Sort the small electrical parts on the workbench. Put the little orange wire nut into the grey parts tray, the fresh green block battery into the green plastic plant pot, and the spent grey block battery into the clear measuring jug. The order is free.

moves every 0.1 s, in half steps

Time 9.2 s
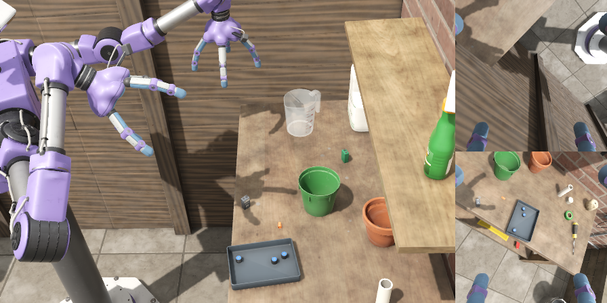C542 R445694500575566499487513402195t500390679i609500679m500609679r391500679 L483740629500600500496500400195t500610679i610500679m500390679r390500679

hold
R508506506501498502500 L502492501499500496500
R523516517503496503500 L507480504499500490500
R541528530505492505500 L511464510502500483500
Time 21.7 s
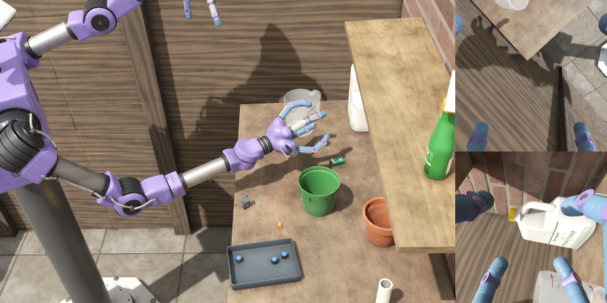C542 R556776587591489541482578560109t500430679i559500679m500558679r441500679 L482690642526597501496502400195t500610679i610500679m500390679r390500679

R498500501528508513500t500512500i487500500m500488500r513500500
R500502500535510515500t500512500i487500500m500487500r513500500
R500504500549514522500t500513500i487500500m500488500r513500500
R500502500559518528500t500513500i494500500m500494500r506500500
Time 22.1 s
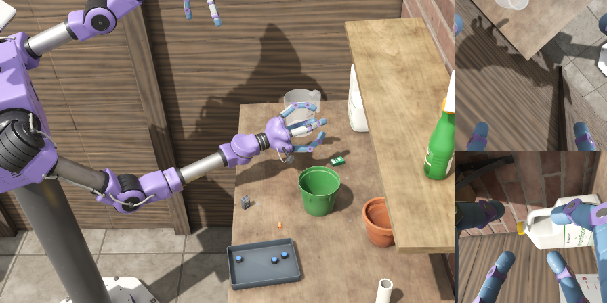C542 R556776586595491530479553582078t500446679i544500679m500544679r456500679 L482690642526597501496502400195t500610679i610500679m500390679r390500679

R500502500564520528500t500513500i495500500m500495500r505500500
R501500498568522529500t500502499i497500499m500497499r503500499
R501498498575524534500t500506498i487500496m500488496r513500496
R504496499582524534500t500505500i499500500m500499500r501500500
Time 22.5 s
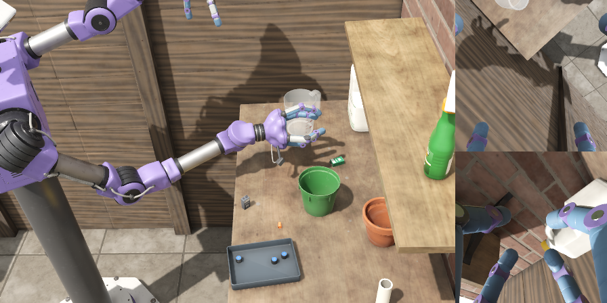C542 R556776585599502513487500599061t500455678i536500677m500536677r464500677 L482690642526597501496502400195t500610679i610500679m500390679r390500679

R502500499584524533500t500509498i491500497m500491497r509500497
R501502498584524533500t500515495i481500492m500482492r519500492
R499502498584524533500t500500501i504500501m500505501r496500501
R501504496583524532500m500511504
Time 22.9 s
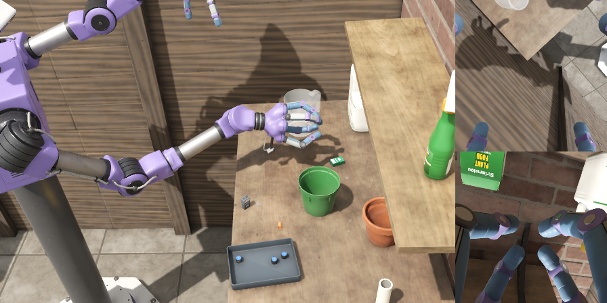C542 R556778585598521503510441580047t500464677i530500676m500531675r470500676 L482690642526597501496502400195t500610679i610500679m500390679r390500679

R500512494583522532500r485500505
R500518494584522529500
R498524492584524529500
R495532491585524531500
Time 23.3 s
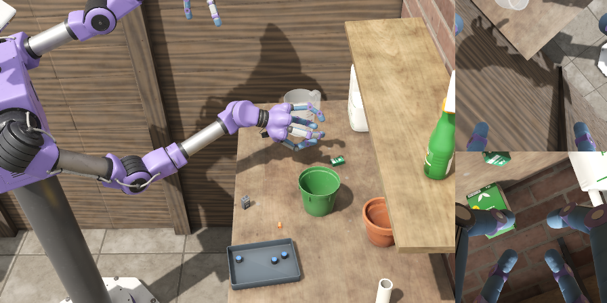C542 R556782583593537505533412535061t500459679i540500679m500540679r460500679 L482690642526597501496502400195t500610679i610500679m500390679r390500679

R495536489585524531500
R497540482580522528500
R501542475576520527500
R504540468568518523500
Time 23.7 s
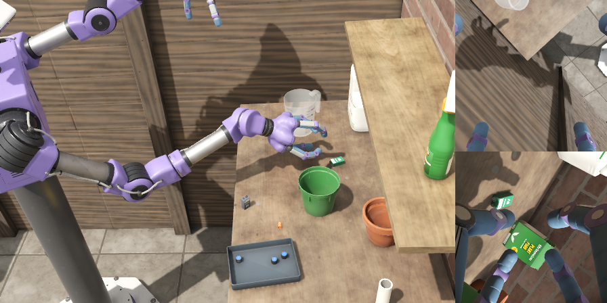C542 R555792579585550517553421469061t500459679i540500679m500540679r460500679 L482690642526597501496502400195t500610679i610500679m500390679r390500679

R508536467559514517500
R511532470542510511500
R515524477529508507500
R513518488516504504500
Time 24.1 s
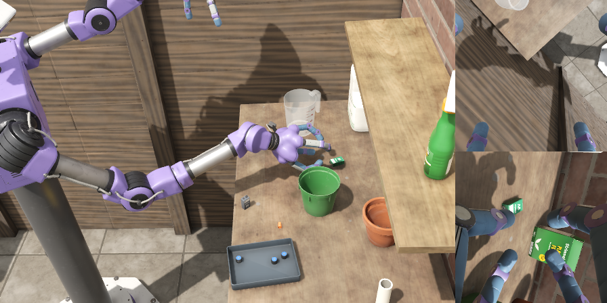C542 R557797574583550525555437445061t500459679i540500679m500540679r459500679 L482690642526597501496502400195t500610679i610500679m500390679r390500679

R509510495
R506504498502500499500
hold
hold
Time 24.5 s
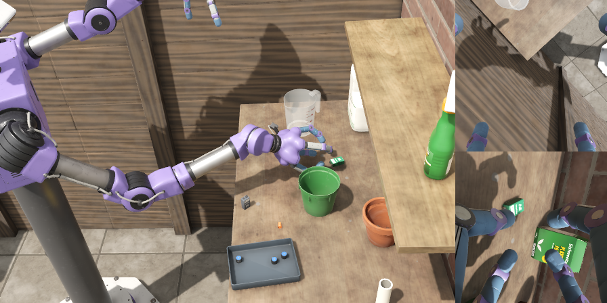C542 R558799574583550526555439443061t500459679i540500679m500540679r459500679 L482690642526597501496502400195t500610679i610500679m500390679r390500679

hold
R515506508
R531512514499500498500
R545522521501500496500
R549532522
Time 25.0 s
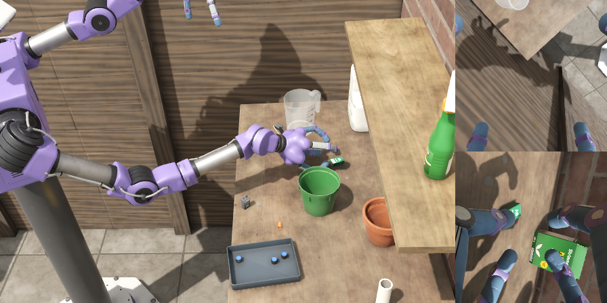C542 R564801576583548526554438443061t500459679i540500679m500540679r459500679 L482690642526597501496502400195t500610679i610500679m500390679r390500679

R547536521499500498500
R540534516499500498500
R528530511
R519522507
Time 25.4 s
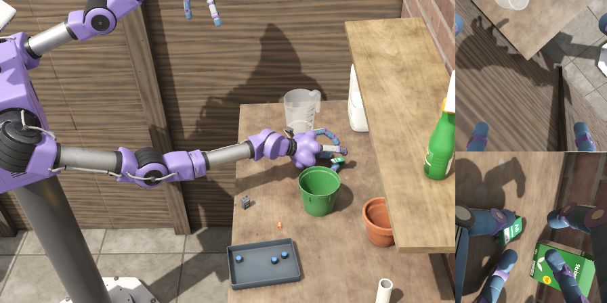C542 R572808580584547526553437443061t500459679i540500679m500540679r459500679 L482690642526597501496502400195t500610679i610500679m500390679r390500679

R512514505
hold
hold
R500504500
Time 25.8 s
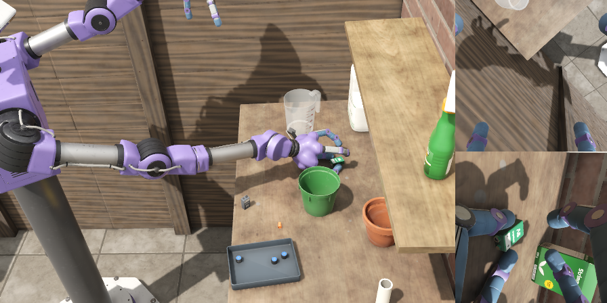C542 R574810580584547526553437443061t500459679i540500679m500540679r460500679 L482690642526597501496502400195t500610679i610500679m500390679r390500679

hold
R500502500
Rt500507499i495500500m500494500r505499500
R500502500t500513499i489500500m500488500r511499500
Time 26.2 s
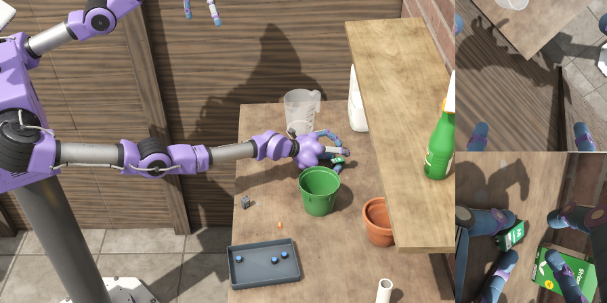C542 R574810580584547526553437443059t500461679i539500679m500539679r461501678 L482690642526597501496502400195t500610679i610500679m500390679r390500679

R501504502t500512500i488500500m500488500r511499500
R502502501t500511500i488500500m500488500r512500500
Rt500500499i498500499m500497499r502500499
R502500499t500502497i496500497m500496496r506499496
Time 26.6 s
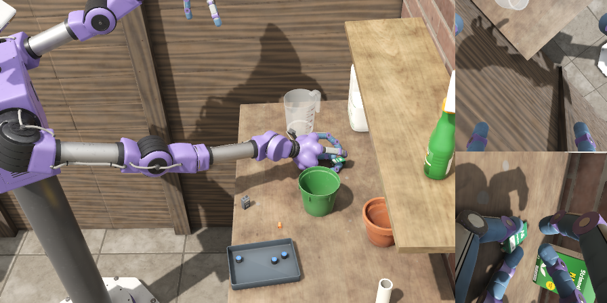C542 R575811581584547526553437443034t500472679i527500679m500526679r470502680 L482690642526597501496502400195t500610679i610500679m500390679r390500679

Rt500505496i494500495m500493495r510497494
Ri493500496r509497495
Rt500507498m500495498r508497497
R498498501m500497499r507495497
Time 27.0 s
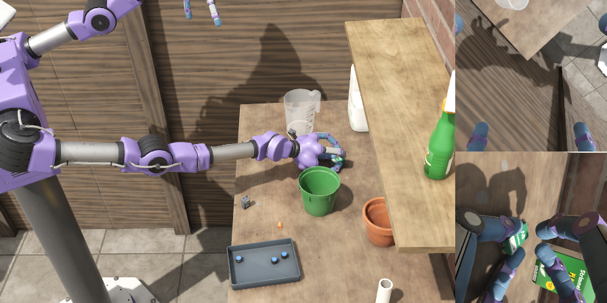C542 R575811581584547526553437443028t500473678i521500674m500520674r473503677 L482690642526597501496502400195t500610679i610500679m500390679r390500679

R498496501
R498492499
R495482497
R488470495
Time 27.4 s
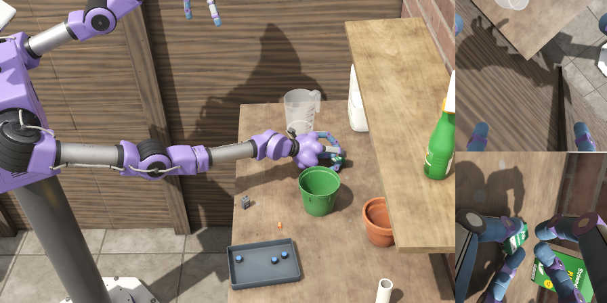C542 R574809580584547526553437443026t500473678i520500674m500518674r472503677 L482690642526597501496502400195t500610679i610500679m500390679r390500679

R484460496t500506497r507493497
R484456494
R486460495
R493476496
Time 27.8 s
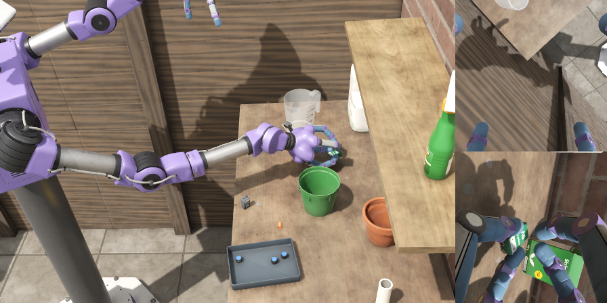C542 R571800579584547526553437443026t500473678i520500674m500518674r472503677 L482690642526597501496502400195t500610679i610500679m500390679r390500679

R498492499
R500500500
hold
R500498500
R503484495499502504500
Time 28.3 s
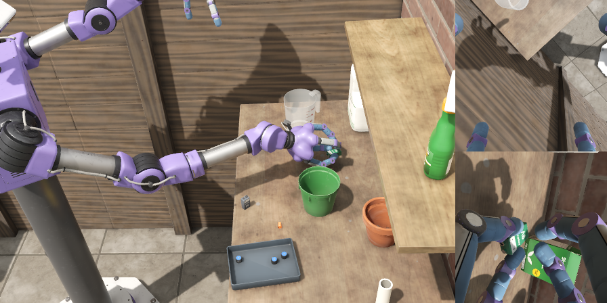C542 R570799579584547526553437443026t500473678i520500674m500518674r472503677 L482690642526597501496502400195t500610679i610500679m500390679r390500679

R503466487498504509500
R502442477496504516500r507492497
R496430464494506522500
R494424448492508525500
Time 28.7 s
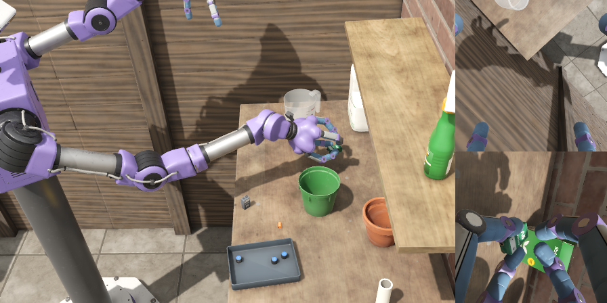C542 R570789574579556522557442443026t500473678i520500674m500518674r472502677 L482690642526597501496502400195t500610679i610500679m500390679r390500679

R489426435493510527500
R486438419493508529500
R486450409493508529500
R486466402493508529500
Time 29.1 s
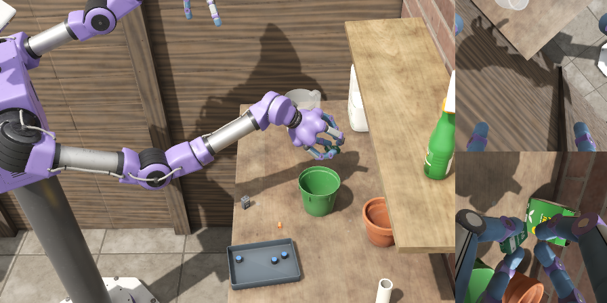C542 R567777558568571515564451441026t500473678i520500674m500518674r472502678 L482690642526597501496502400195t500610679i610500679m500390679r390500679

R484472401495508528500
R479478406497506526500
R478482417496506522500
R483492438496504518500
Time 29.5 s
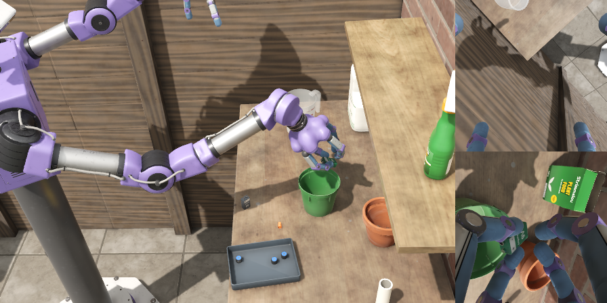C542 R562772539556583510569460440026t500473678i520500674m500518674r472502678 L482690641526597501496502400195t500610679i610500679m500390679r390500679

R488500456497504513500
R491508475498502509500
R497510488
R499508498499500502500
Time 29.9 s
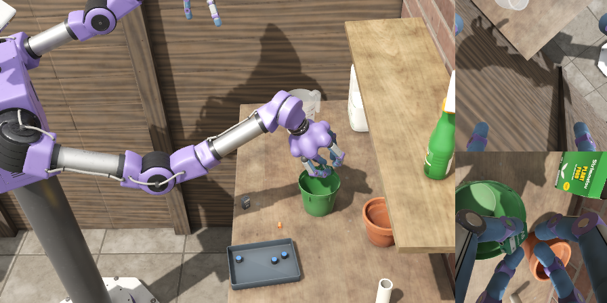C542 R560773532550586508571464439026t500473678i520500674m500518674r472502678 L482690642526597501496502400195t500610679i610500679m500390679r390500679

hold
hold
hold
R500520500
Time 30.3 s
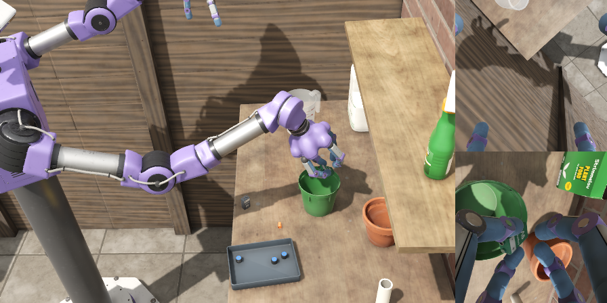C542 R560774532550586508571464439026t500473678i520500674m500518674r472502678 L482690642526597501496502400195t500610679i610500679m500390679r390500679

R501540502
R501556502
R501556502500500500500
R500548500
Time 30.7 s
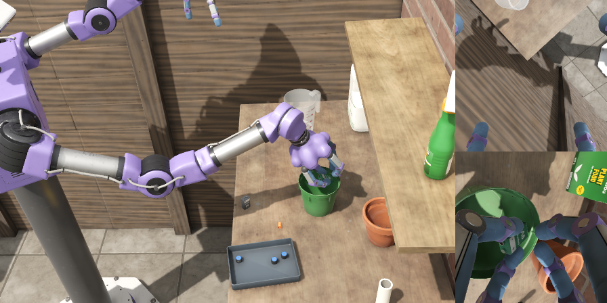C542 R560784533550587507571465439026t500473678i520500674m500518674r472502678 L482690642526597501496502400195t500610679i610500679m500390679r390500679

R500534500
R500518500
R500510500t500505497r505496498
Rt500502499r502498499
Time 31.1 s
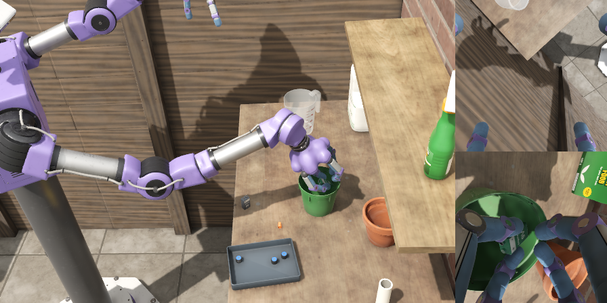C542 R560789533550587507571464439026t500473678i520500674m500518674r471502678 L482690642526597501496502400195t500610679i610500679m500390679r390500679

Rt500499500i501500500m500501500r499500500
Rt500497500i504500500m500504500r497500500
Rt500495500i506500501m500506501r496499500
Rt500493500i509500503m500511503r494498500
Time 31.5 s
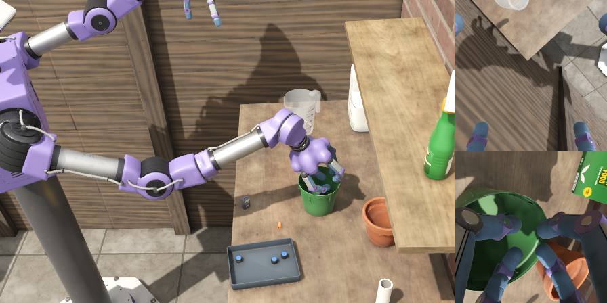C542 R560789533550587507571464439032t500470678i523500674m500521674r468502678 L482690642526597501496502400195t500610679i610500679m500390679r390500679

Rt500495501i510500504m500511504r496498501
Ri508500504m500510504
Ri506500502m500507502
Ri504500501m500504501
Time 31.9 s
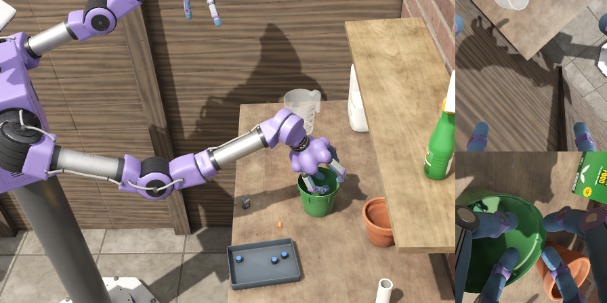C542 R560789533550587507571464439050t500465679i534500678m500534678r464500679 L482690642526597501496502400195t500610679i610500679m500390679r390500679

hold
hold
R500480500t500499500i502500500m500502500r499500500
R498460501
R488444501500498500500
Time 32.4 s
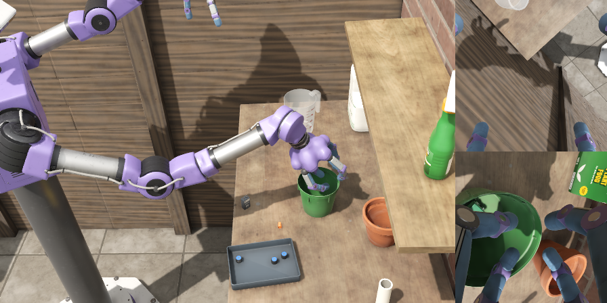C542 R560785533550586507571464439052t500464679i536500678m500536678r464500679 L482690642526597501496502400195t500610679i610500679m500390679r390500679

R471444501501496502500
R446450500499490502500
R421462500496486501500
R403482501496484501500
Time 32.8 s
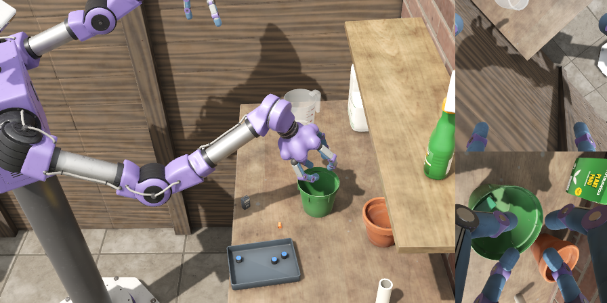C542 R549774533549587509575464444053t500464679i537500678m500537678r463500679 L482690642526597501496502400195t500610679i610500679m500390679r390500679

R394500499499482502500
R392516498499482502500
R392524498501482504500
R393530496502484506500
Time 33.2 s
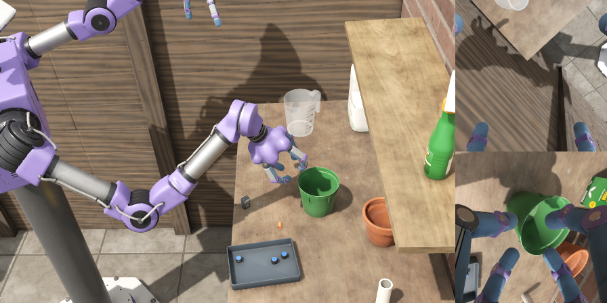C542 R527776533548586515581463454053t500464679i537500678m500537678r463500679 L482690642526597501496502400195t500610679i610500679m500390679r390500679

R395530493502486506500
R393528494502486506500
R393524494502486508500
R399522494500486508500
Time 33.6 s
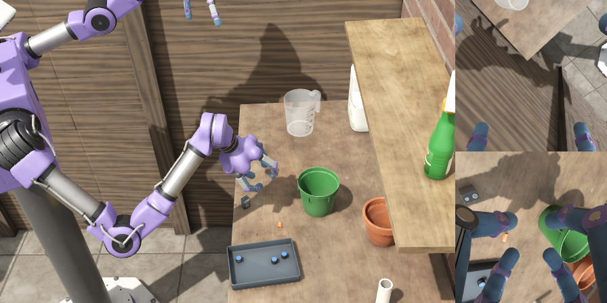C542 R504781532545587520585465462053t500464679i537500678m500537678r463500679 L482690642526597501496502400195t500610679i610500679m500390679r390500679

R412522497500486506500
R432524500500488506500
R455526502500490506500
R476524504
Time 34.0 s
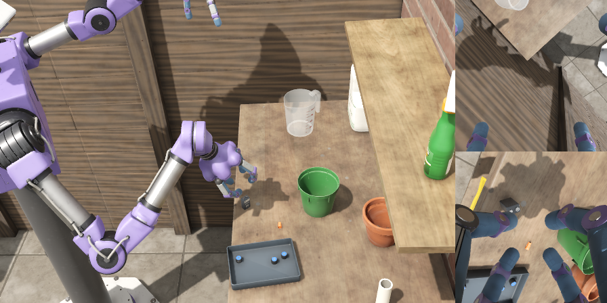C542 R490785532541588522589467469053t500464679i537500678m500537678r463500679 L482690642526597501496502400195t500610679i610500679m500390679r390500679

R492518502
hold
hold
hold
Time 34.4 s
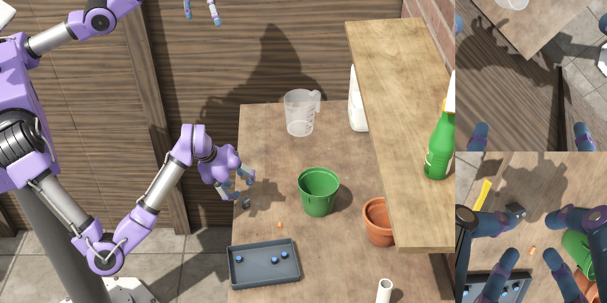C542 R488788533539589523590468470053t500464679i537500678m500537678r463500679 L482690642526597501496502400195t500610679i610500679m500390679r390500679

R507516504
R515534508
R522550513
R524558512
